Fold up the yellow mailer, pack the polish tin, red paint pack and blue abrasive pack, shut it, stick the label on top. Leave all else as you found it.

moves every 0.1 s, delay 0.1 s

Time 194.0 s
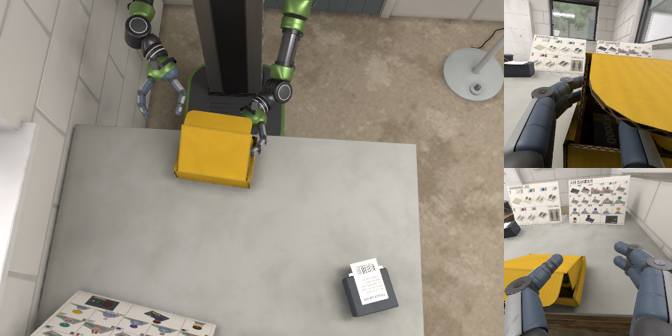C572 R433808391508535407400498491075t500453645i512546647m488546646e421789524 L491837372491486401400500509000t500503640i512490646m488489645e532798496

R546507486533467508500
R547513488532467510500
R543519490529467510500
R538522491524467510500
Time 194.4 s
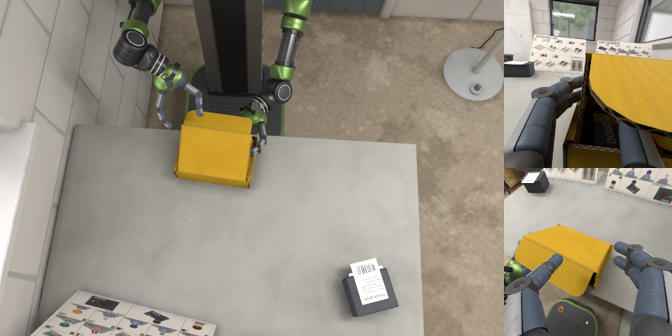C572 R449811387533567434411499454075t500453645i512546647m488546646e415800494 L491837372491486401400500509000t500503640i512489646m488489645e532798496

R530525492517473508500
R522527494511483505500
R514524496 L501500500t500493496i500507497m500509496
R507515499 L502499501t500501500i500501500m500501500
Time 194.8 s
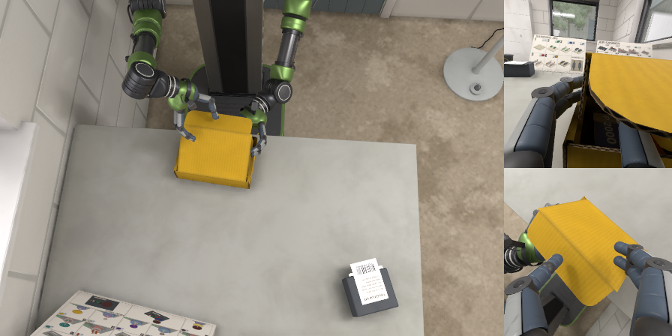C572 R459821385542581459427503431075t500453645i512546647m488546646e415802477 L491837372491486401400500509000t500503640i512489646m488489645e532798496

R503506500501499500500 L504499502t500501500i500498500m500498500
R501501501 L505498505t500502500i500497500m500497500
L506498515t500503500i500496500m500496500
L507498533
